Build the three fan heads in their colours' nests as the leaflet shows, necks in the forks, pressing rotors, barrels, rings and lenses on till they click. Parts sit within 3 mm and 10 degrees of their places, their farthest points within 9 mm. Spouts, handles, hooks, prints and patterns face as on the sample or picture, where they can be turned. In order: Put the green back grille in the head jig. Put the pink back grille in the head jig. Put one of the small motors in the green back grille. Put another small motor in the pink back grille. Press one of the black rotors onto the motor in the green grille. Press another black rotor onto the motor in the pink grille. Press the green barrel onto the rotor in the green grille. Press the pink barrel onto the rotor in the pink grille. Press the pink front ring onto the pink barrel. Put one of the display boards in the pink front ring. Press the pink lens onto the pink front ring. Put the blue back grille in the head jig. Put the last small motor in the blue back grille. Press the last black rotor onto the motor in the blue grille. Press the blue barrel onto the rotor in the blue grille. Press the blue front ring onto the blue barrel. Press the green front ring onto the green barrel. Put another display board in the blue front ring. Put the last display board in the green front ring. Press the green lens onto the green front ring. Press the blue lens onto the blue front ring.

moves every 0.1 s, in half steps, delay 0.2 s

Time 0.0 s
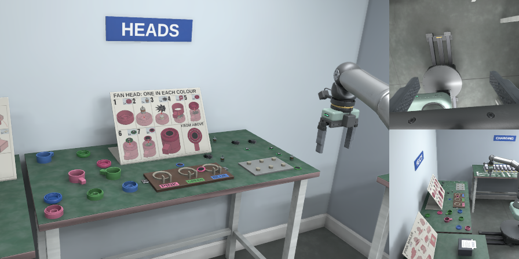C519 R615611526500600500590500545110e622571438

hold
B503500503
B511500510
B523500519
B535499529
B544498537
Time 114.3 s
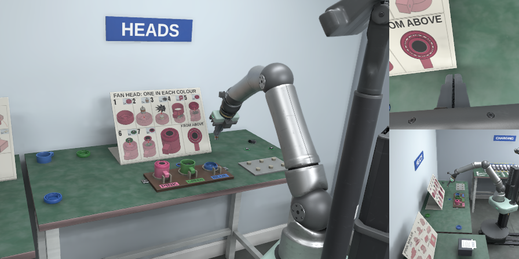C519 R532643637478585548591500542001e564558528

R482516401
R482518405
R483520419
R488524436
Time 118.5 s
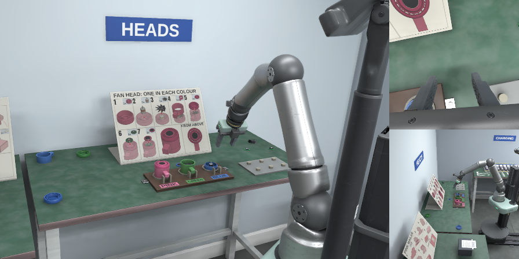C519 R544648624485589542594500533054e566553520

R561508582494510498500
R561508582494508498500
R563506582494508498500
R561506582494508498500
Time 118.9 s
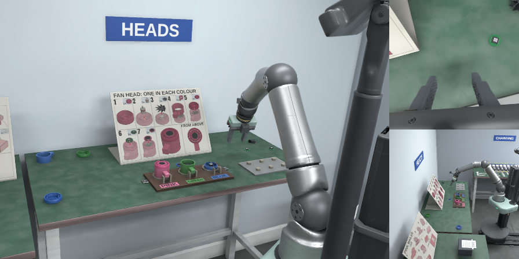C519 R556649640489591539596500527054e567560532

R561506582492508498500
R561506582492510498500
R561508582494510498500
R557510580496508498500
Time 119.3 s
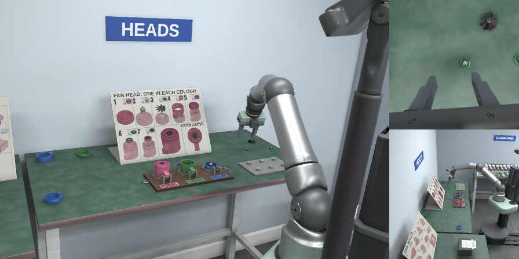C519 R569651658492594533598501521054e571573548

R546512564496506498500
R536516551498504498500
R523518533500502500500
R511518518500502500500
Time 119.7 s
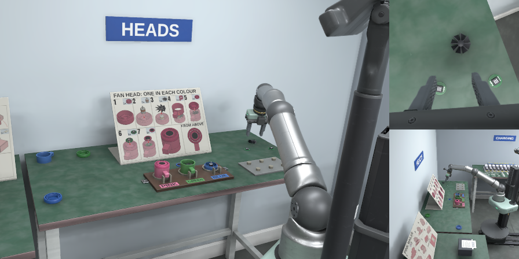C519 R581653673495596529599500516054e579596564

R500508506
R500504502
hold
hold
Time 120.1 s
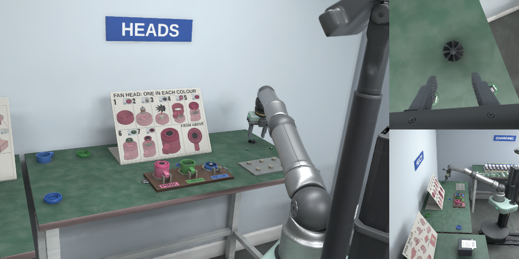C519 R583657676496596529599500514054e584609569

R499502514506502502500
R497506528512504502500
R496512542518506501500
R494516550524508503500
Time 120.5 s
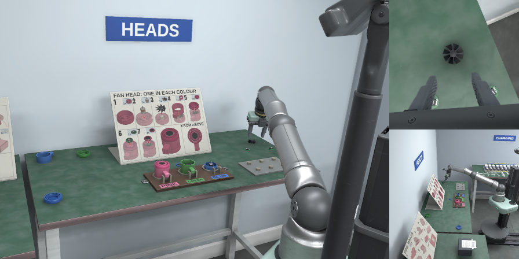C519 R583657679496595532599500513054e584610570

R496520544520506503500
R495524532514504501500
R499528518508504500500
R498524506504502500500
